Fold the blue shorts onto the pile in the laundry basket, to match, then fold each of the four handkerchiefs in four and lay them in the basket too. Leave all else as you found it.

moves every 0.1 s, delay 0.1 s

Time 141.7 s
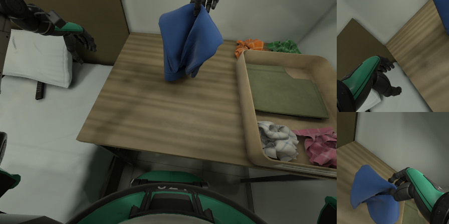C560 R525546362500600502513498599002t519540623i530557626m503558626r487553623l473552610e593524294 L426579361500600500470500405062t515492625i521415625m504414626r488414622l473412610e399569266 E502552

R497520485502500500500
R497521484502500500500i489480491
R496521484502500499500
R497522484503500499500i489481492m502488494
R497521484503500500500
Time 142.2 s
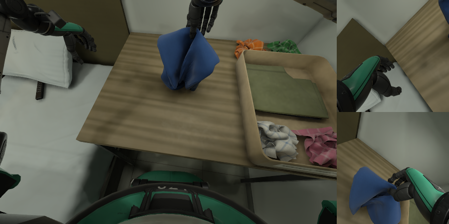C560 R523558354501600507513493599002t519540623i531556625m503558626r487553623l473552610e597529291 L426579361500600500470500405062t515492625i521415625m504414626r488414622l473412610e399569266 E502552

R498520483503500500500i490480491r500498499
R498519482503500499500i493477490
R498519482503500499500i496476489e504506497
R497520482503500500500m500489495e504506497
R498520483503500500500
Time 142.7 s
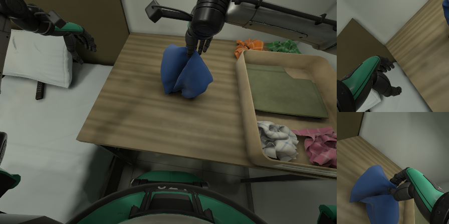C560 R522569345502599513513486598001t519542623i525559627m505558625r487552622l473552610e600534289 L426579361500600500470500405062t515492625i521415625m504414626r488414622l473412610e399569266 E502552

R498519483503500499500
R498519482503500499500i500475489
R498520482503500500500
R498520482503500500500
R498520482503500499500
